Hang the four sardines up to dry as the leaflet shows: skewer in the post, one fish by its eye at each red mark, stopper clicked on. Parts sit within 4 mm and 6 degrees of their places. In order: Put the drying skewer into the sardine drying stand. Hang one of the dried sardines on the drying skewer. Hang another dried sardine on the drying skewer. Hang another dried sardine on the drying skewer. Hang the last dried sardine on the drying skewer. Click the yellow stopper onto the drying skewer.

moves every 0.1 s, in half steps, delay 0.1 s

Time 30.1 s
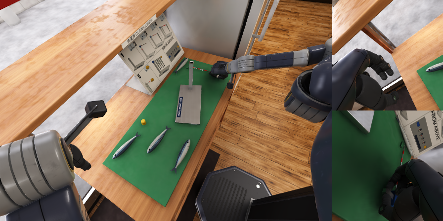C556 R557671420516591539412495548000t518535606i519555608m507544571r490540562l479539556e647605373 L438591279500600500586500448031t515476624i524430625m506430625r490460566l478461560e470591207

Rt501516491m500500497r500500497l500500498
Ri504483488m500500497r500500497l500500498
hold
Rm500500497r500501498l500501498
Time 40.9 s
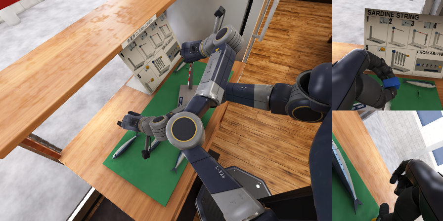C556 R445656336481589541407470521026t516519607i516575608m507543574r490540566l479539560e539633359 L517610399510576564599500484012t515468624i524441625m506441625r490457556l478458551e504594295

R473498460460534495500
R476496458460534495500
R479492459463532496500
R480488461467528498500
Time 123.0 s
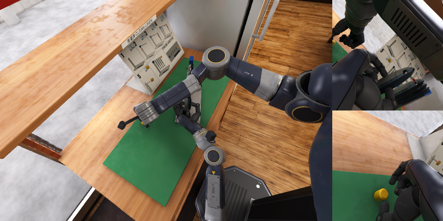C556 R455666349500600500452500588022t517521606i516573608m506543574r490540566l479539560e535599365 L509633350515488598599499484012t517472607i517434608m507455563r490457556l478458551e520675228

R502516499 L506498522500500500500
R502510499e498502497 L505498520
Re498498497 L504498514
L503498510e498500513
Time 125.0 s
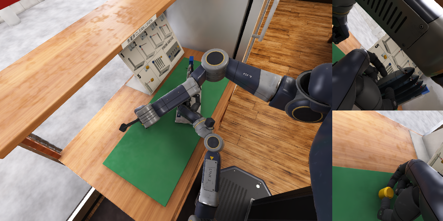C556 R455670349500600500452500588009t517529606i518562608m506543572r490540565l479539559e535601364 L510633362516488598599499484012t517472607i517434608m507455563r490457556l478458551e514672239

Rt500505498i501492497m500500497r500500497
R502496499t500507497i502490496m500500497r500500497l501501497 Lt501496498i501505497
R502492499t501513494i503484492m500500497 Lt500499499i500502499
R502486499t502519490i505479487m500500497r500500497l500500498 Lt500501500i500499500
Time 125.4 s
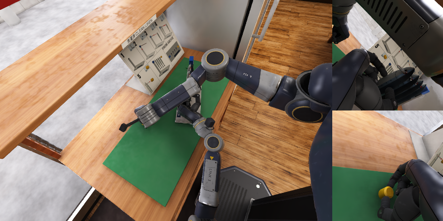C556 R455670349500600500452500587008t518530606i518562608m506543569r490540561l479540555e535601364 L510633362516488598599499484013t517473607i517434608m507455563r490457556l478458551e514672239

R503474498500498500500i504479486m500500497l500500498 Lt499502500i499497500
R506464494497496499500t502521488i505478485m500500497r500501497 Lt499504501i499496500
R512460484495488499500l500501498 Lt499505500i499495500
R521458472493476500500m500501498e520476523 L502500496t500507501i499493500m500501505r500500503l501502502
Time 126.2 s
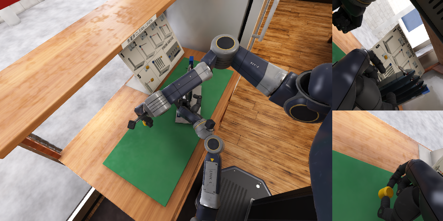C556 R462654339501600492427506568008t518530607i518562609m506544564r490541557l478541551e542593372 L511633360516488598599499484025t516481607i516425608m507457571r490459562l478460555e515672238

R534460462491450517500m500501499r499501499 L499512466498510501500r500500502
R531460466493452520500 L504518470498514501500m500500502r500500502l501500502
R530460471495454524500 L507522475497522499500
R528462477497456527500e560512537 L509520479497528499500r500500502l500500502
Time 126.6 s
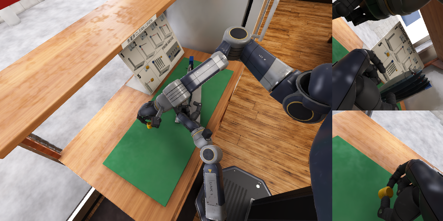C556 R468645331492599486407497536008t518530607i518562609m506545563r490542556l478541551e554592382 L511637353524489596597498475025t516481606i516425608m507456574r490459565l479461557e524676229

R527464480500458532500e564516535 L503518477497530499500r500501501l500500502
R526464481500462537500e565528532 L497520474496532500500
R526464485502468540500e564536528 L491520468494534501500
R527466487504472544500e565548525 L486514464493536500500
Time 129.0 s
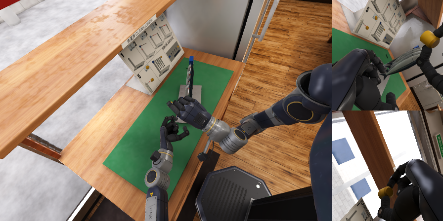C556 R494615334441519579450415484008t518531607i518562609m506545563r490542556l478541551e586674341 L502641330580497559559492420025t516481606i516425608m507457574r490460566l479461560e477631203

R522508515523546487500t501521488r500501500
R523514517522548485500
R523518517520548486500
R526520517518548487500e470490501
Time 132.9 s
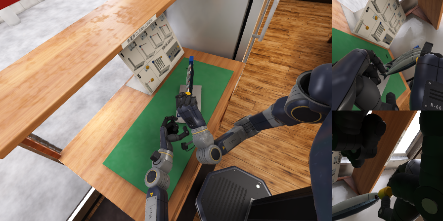C556 R509622350516496599430429509008t517531607i518562609m506545563r490543556l478541551e578673338 L502641330580497559559492420025t516481606i516425608m506457574r490460566l479461560e477631203

R505500513
R505500516
R506500518
R507500519
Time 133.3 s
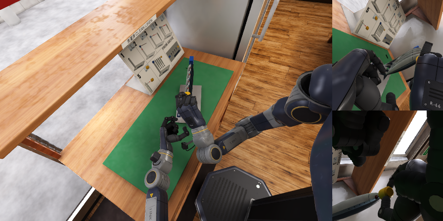C556 R509622350515496599430429508008t517531607i518562609m506545563r490543556l478541551e579674337 L502641330580497560559492420025t516481606i516425608m506457574r490460566l479461560e477631202

Rt501520489
hold
hold
hold
R508502518
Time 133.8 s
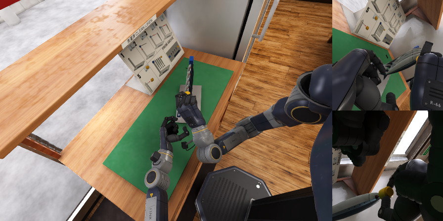C556 R509622351515496599430429508008t517531606i518562609m506545563r490543556l478541551e580674337 L502641330580497560559492420025t516481606i516425608m506457574r490460566l479461560e477631203

R508502521
R509500523
hold
R509502523t503521489i505477486
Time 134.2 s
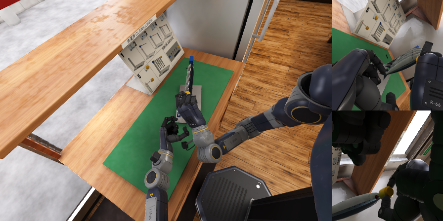C556 R509622351515495599430429507008t517531606i518562609m506545563r490543556l478541551e580674337 L502641330580496560559492420025t516481606i516425608m506457574r490460566l479461560e477631203

hold
hold
R507502519
R507502517
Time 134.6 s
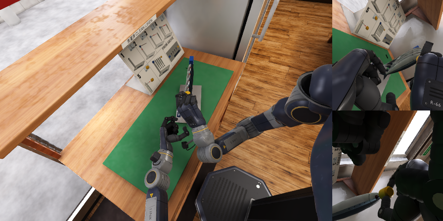C556 R509622351515495599430429507008t518531606i518562609m506545563r490543556l478541551e580674337 L502641330580497560559492420025t516481606i516425608m506457574r490460566l479461560e476631203

R507502512
R506502506
R504502502
R503502498
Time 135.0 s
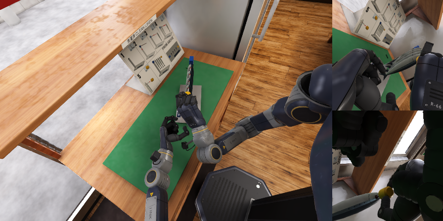C556 R509622351516496599430429508008t518530607i518562609m506545563r490543556l478541551e579674337 L502641330580497559559492420025t516481606i516425608m507457574r490460566l479461560e476631203

R502500496
R501498495
hold
R501500495
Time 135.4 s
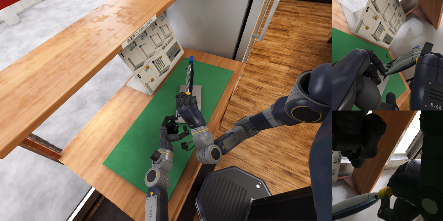C556 R510623350517496599430429509008t518530607i518561609m506545563r490543556l478541551e578673337 L502641331580497559559492420025t516481606i516425608m506457574r490460566l479461560e477631203

hold
Rt502522487i505478485
R502498499
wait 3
R501500495t502519490i504481488 L490500490
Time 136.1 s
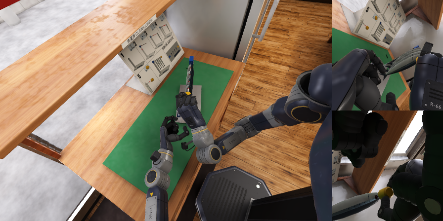C556 R509623350516496599430429509008t518530607i518561609m506545563r490543556l478541551e578673337 L502641330580497560559492420025t516481606i516425608m506457574r490460566l479461560e477631202

R502500492t501508496i502491496 L475500477e495472487
Rt500499500i500501500 L452502461e497462474
Rt500498500i500502500 L432502447e503464466
Rt499497500i499503500 L424502440e508470465
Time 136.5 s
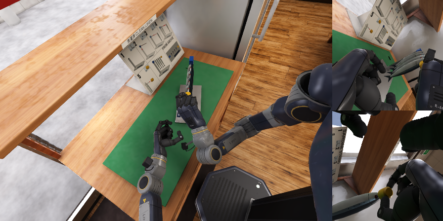C556 R510623350516496599430429509010t518529608i518562610m506545563r490543556l478541551e578673337 L494641324580497560559492420025t516481606i516425608m506457574r490460566l479461560e476626199

Rt499496500i499503499 L425502442
R501500495t499491500i499511499m500499504r500498503l500500502 L443502457
R501500490t498487503i498516500m500498507r500497504l500499503 L464500474
R500500479t498490501i498513500m500499508r500498506l501498506 L484500488
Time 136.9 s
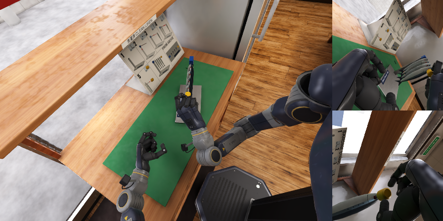C556 R509623348516496599430429509020t517522608i517570609m506544565r490542557l478541552e577673337 L479642313580497560559492420025t516481606i516425608m506457574r490460566l479461560e478620192

R497500467500498500500i499506500m500500507
R496502454503496498500m500500505l500500503
R496502445505494497500r500500502l500500502
R499500450503492498500r500500502l500500502
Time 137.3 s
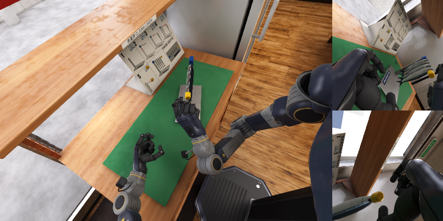C556 R508623340514494599429430506032t515515609i515579609m506544573r490541563l478540557e573672337 L478642312580497559559492420025t516481606i516425608m507457574r490460566l479461560e478619192

R500500463503492498500r500500502l501499502
R501500481r500500502
hold
Rr500500501 L503498501
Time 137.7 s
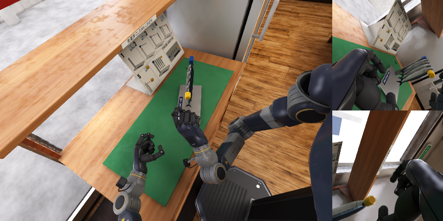C556 R507623333510492599428431501032t515515609i515579609m506543574r490540565l479539559e570672335 L478642312580497559559492420025t516481606i516425608m507457574r490460566l479461560e478619192

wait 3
R504498502
L504498502
hold
hold
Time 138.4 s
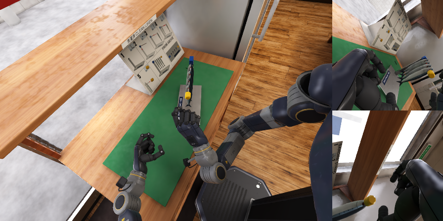C556 R507623333510492599428431502032t515515609i515579609m506543574r490540566l479539559e570672335 L478642312580497560559492420025t516481606i516425608m506457574r490460566l479461560e478619192

R503500501
hold
hold
hold
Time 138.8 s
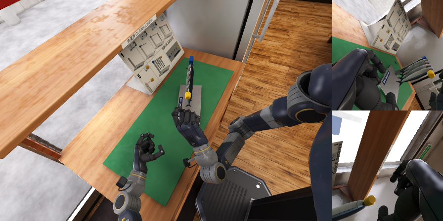C556 R507623333510492599428431502032t515515609i515579609m506543574r490540566l479539559e570672335 L478642312580497560559492420025t516481606i516425608m507457574r490460566l479461560e478619192

hold
hold
hold
hold
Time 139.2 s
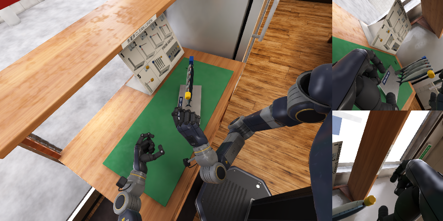C556 R507623333510492599428431502032t515515609i515579609m506543574r490540566l479539559e570672335 L478642312580497560559492420025t516481606i516425608m506457574r490460566l479461560e478619192

done
